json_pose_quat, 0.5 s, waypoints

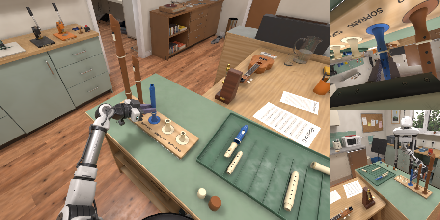R 823 95 113, 55 -77 -34, 82 58 0, 21. Base. Camera 253 4 644, 72 3 -69, 5 -100 0
{"arm": {"position": [0.823, 0.095, 0.113], "rotation": [0.511, 0.377, 0.727, -0.262], "gripper": 0.021}, "base": [0.000, 0.000, 0.000]}

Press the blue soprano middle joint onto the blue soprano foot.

{"arm": {"position": [0.824, 0.095, 0.113], "rotation": [0.511, 0.375, 0.728, -0.261], "gripper": 0.039}}
